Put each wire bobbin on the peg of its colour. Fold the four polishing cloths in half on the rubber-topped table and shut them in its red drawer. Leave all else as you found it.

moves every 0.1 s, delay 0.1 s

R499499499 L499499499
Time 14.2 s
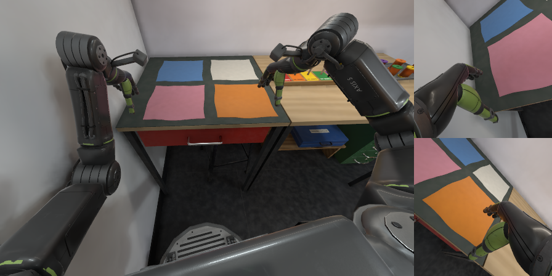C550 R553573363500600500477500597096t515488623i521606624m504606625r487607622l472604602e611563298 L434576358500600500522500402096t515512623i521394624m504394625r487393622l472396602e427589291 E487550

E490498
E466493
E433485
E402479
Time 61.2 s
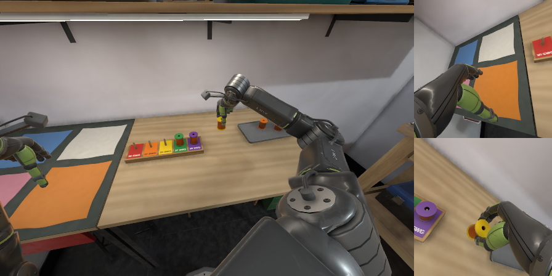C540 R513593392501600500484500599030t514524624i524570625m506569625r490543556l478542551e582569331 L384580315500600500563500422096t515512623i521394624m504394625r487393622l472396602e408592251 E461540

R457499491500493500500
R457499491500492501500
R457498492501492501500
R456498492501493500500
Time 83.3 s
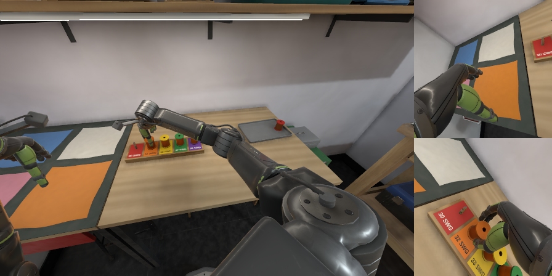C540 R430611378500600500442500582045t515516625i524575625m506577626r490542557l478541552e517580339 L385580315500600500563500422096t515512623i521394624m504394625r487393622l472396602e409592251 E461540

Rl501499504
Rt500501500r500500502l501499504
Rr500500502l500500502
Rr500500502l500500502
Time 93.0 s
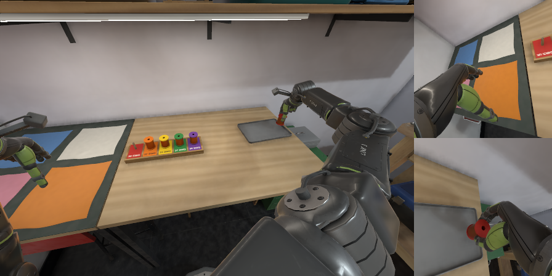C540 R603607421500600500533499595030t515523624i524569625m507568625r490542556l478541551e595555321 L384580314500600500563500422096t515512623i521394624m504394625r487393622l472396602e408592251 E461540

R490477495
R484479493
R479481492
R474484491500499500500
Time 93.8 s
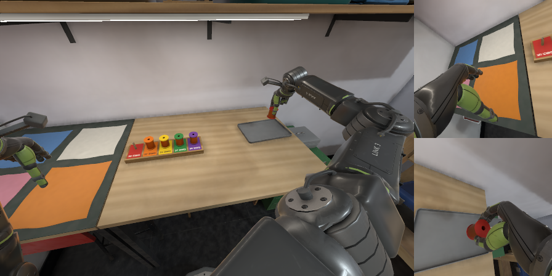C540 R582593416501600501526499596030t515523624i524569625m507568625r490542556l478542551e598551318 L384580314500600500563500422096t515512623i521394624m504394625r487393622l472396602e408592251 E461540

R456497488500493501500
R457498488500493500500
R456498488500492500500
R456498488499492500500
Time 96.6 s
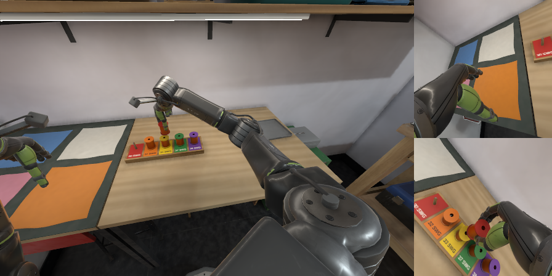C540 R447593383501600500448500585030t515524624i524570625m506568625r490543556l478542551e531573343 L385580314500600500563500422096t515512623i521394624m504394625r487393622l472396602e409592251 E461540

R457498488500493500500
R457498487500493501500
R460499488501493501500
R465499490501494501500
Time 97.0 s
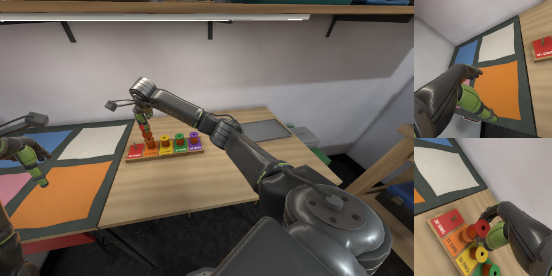C540 R428593378500600500439500579030t515524624i524570625m506568625r490543556l478542551e515571340 L385580314500600500563500422096t515512623i521394624m504394625r487393622l472396602e409592251 E461540

R473501492500496500500
R482503494500498500500
R488505496
R491505497
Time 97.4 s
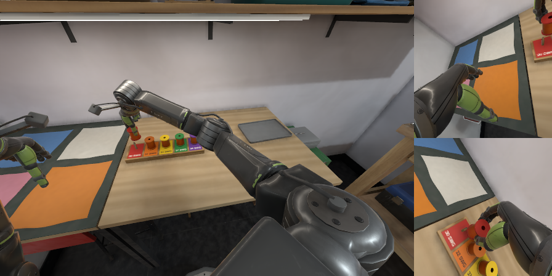C540 R417595376501600500435501576030t515524624i524570626m506568625r490543556l478542551e505569337 L385580314500600500563500422096t515512623i521394624m504394625r487393622l472396602e409592251 E461540

R493505497
R494504497
R496502497
R498500498e499495500
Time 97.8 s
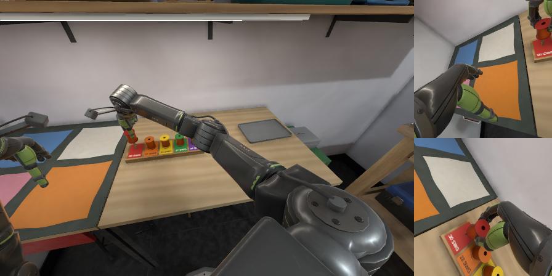C540 R414598375501600500435500576030t515524624i524570626m506568625r490543556l478542551e501569335 L385580314500600500563500422096t515512623i521394624m504394625r487393622l472396602e409592251 E461540

hold
hold
hold
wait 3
R502499500
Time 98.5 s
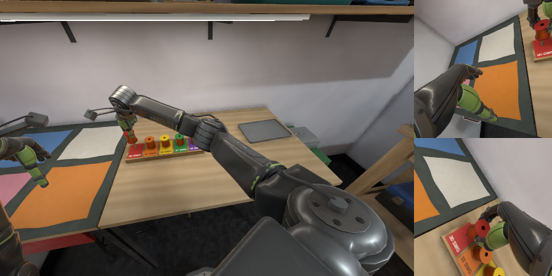C540 R413598375500600500435500576030t515524624i524570626m506568625r490543556l478542551e501568335 L385580314500600500563500422096t515512623i521394624m504394625r487393622l472396602e409592251 E461540

hold
R501498499
hold
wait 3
R501500499
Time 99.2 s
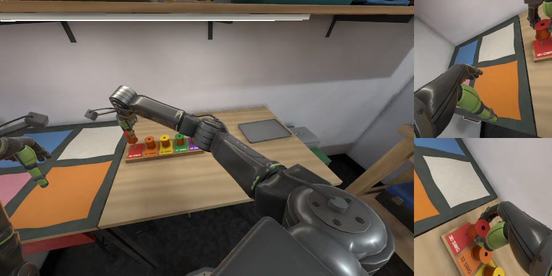C540 R414599375500600500435500576030t515524624i524570626m506568625r490543556l478542551e502568336 L385580314500600500563500422096t515512623i521394624m504394625r487393622l472396602e409592251 E461540

R501501499
R501502499
R501502499t501520494
R501502499
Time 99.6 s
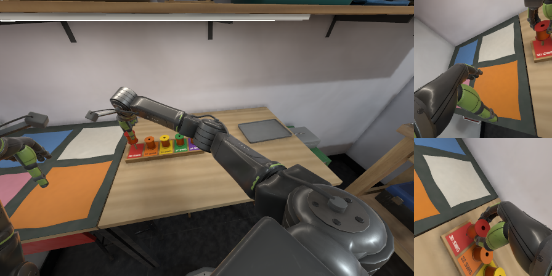C540 R414600375500600500435500576030t515524624i524570626m506568625r490543556l478542551e502569335 L385580314500600500563500422096t515512623i521394624m504394625r487393622l472396602e409592251 E461540

R501503499
R501504499
R501504499
R500504499
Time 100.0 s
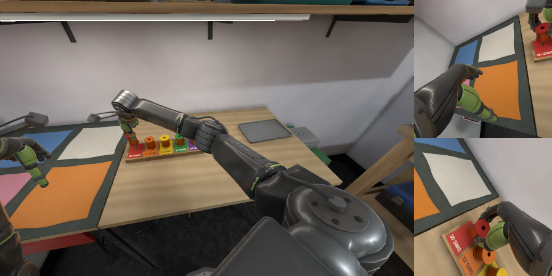C540 R414602375500600500435500576030t515524624i524570625m506568625r490543556l478542551e502570335 L385580314500600500563500422096t515512623i521394624m504394625r487393622l472396602e409592251 E461540

R500504499
R501505498
R501506498
R501506499
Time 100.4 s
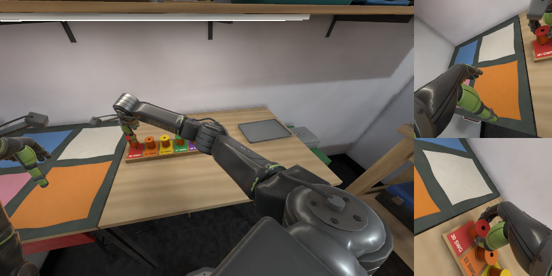C540 R414605375500600500435500576030t515524624i524570625m506568625r490543556l478542551e502571335 L385580314500600500563500422096t515512623i521394624m504394625r487393622l472396602e409592251 E461540

R501506499
R501507499
R500507499
R501506499
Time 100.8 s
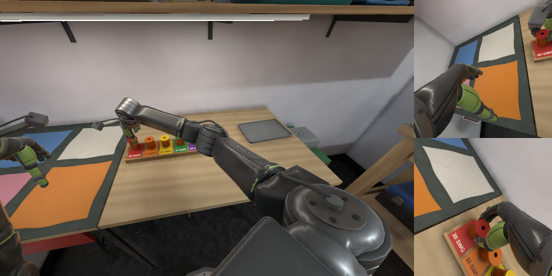C540 R414609375500600500435500576030t515524624i524570625m506568625r490543556l478542551e503573335 L385580314500600500563500422096t515512623i521394624m504394625r487393622l472396602e409592251 E461540

R501504499
R501502499
R500500499
R500499499
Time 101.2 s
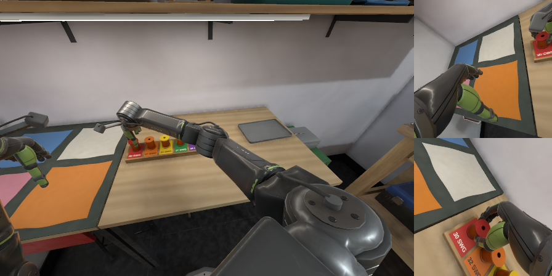C540 R414612375500600500435500576030t515524624i524570625m506568625r490543556l478542551e503574335 L385580314500600500563500422096t515512623i521394624m504394625r487393622l472396602e409592251 E461540

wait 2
R501499499t500510498i500495499m500495499
Rt500501500i500500501m500500501
Rt500498500i500502500m500502500
Rt500496500i500504500m500504500
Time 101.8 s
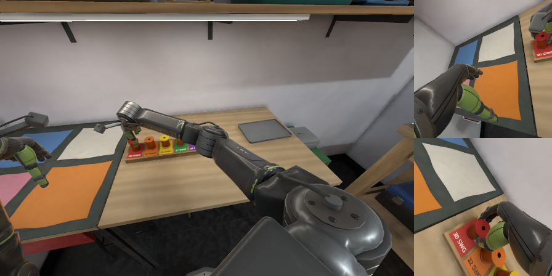C540 R414612375500600500435500576031t515523624i524570626m506569626r490543556l478542551e503574335 L385580315500600500563500422096t515512623i521394624m504394625r487393622l472396602e409592251 E461540

Rt500490500i500510499m500511499r500499502l500499501
Rt500485499i500515499m500517499r500498504l501497503
Rt500489500i500511500m500513500r500499503l501498505
Rt500495500m500506500r500499506
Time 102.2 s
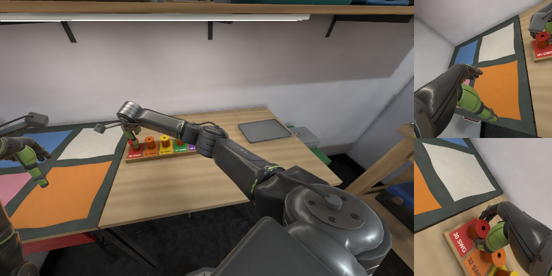C540 R414612375500600500435500576051t515513624i524580625m506579625r490542558l478540552e503574335 L385580315500600500563500422096t515512623i521394624m504394625r487393622l472396602e409592251 E461540

Rl500500502
Rr500499505l500500502
hold
Rl500500502
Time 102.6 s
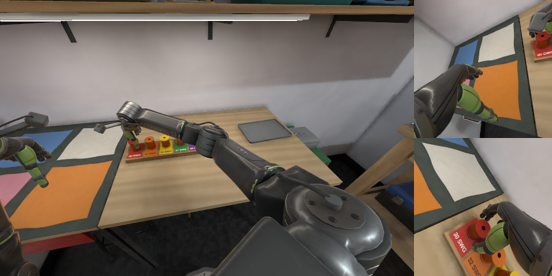C540 R414612375500600500435500576062t515508624i524585626m506586625r490541564l478539556e503574335 L385580314500600500563500422096t515512623i521394624m504394625r487393622l472396602e409592251 E461540

Rr500500501
Rl501500502
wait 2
R501497499
R501493499
R500489499
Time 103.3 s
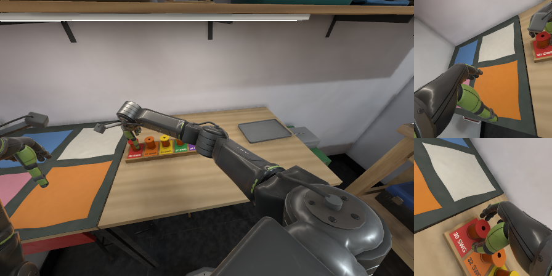C540 R414611375500600500435500576062t515508624i524585626m506586625r490540566l479539559e503574335 L385580314500600500563500422096t515512623i521394624m504394625r487393622l472396602e409592251 E461540

R500486499
R501485498
R501484498
R501483497
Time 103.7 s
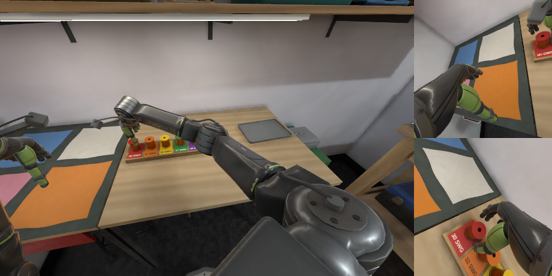C540 R414606375500600500435500576062t515508624i524585626m506586625r490540566l479539559e503571335 L385580314500600500563500422096t515512623i521394624m504394625r487393622l472396602e409592251 E461540

R503483494
R505483491
R506484488
R506484486
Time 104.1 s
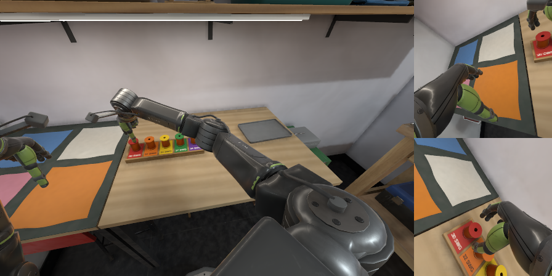C540 R415599373500600500435500576062t515508624i524585626m506586625r490540566l479539559e504569336 L385580314500600500563500422096t515512623i521394624m504394625r487393622l472396602e409592251 E461540

R506485486e503501501
R506486486
R505490489
R503492494
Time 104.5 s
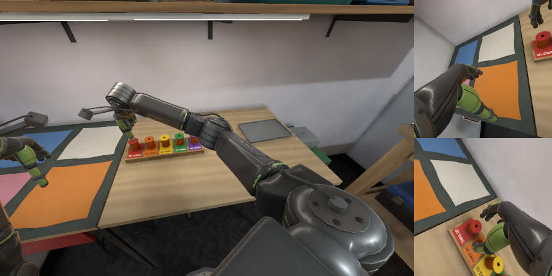C540 R417593367500600500435500576062t515508624i524585626m506586625r490540566l479539559e506568338 L385580314500600500563500422096t515512623i521394624m504394625r487393622l472396602e409592251 E461540

R502496497
R501498498
hold
hold
B500502499
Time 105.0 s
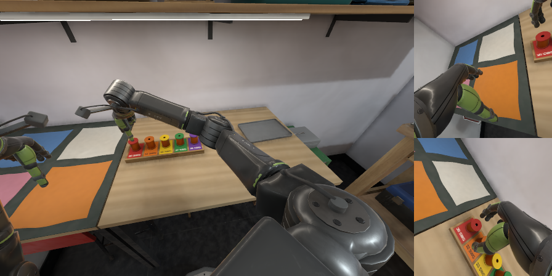C540 R418591366500600500435500576062t515508624i524585626m506586625r490540566l479539559e506568338 L385580315500600500563500422096t515512623i521394624m504394625r487393622l472396602e409592251 E461540

B501506497
B502512494
B503519491
B504526488
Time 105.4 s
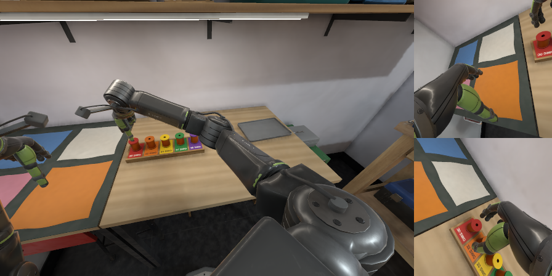C540 R417591366500600500435500576062t515508624i524585626m506586625r490540566l479539559e506567338 L385580314499600500563500422096t515512623i521394624m504394625r487393622l472396602e409592251 E461540

B505533485
B506538482
B507543479
B508548477
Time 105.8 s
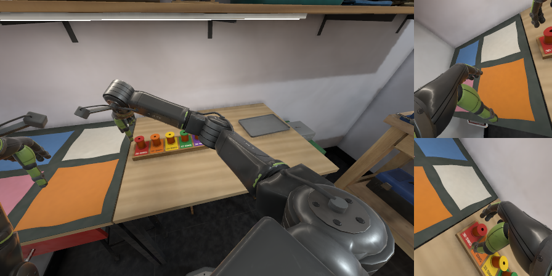C540 R417591366500600500435500576062t515508624i524585626m506586625r490540566l479539559e507567339 L385580314500600500563500422096t515512623i521394624m504394625r487393622l472396602e410592252 E461540

B509553475
B510557473
B510560471
B511563470
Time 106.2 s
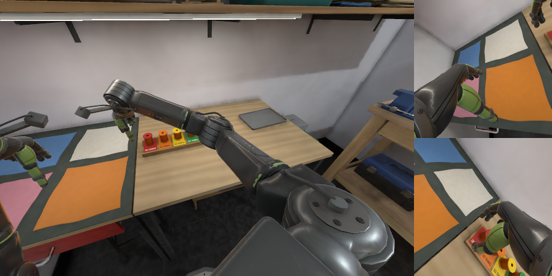C540 R417591366500600500435500576062t515508624i524585626m506586625r490540566l479539559e507567340 L385580315500600500563500422096t515512623i521394624m504394625r487393622l472396602e411592252 E461540

B511565469
B511566468
B512567468
B512567468
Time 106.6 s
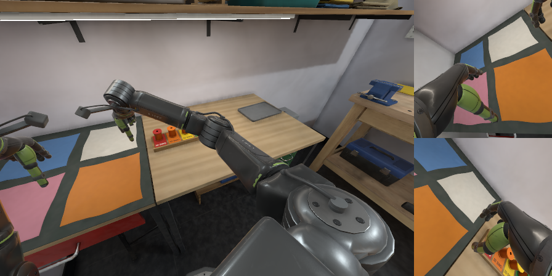C540 R418591366500600500435500576062t515508624i524585626m506586625r490540566l479539559e508568340 L385580315500600500563500422096t515512623i521394624m504394625r487393622l472396602e411592252 E461540

B512567468
B512566468
B511565469
B510562471
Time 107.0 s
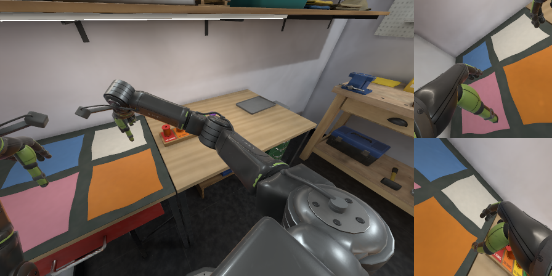C540 R418591366500600500435500576062t515508624i524585626m506586625r490540566l479539559e508568340 L385580315500600500563500422096t515512623i521394624m504394625r487393622l472396602e412592253 E461540

B510559472
B510555474
B509551475
B508547477
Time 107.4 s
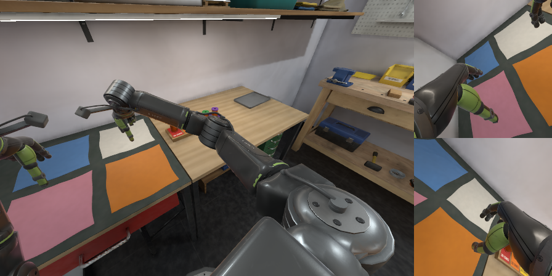C540 R418591366501600500435500576062t515508624i524585626m506586625r490540566l479539559e508568340 L385580315500600500563500422096t515512623i521394624m504394625r487393622l472396602e411592253 E461540

B506542480
B505536483
B505530486
B504524489
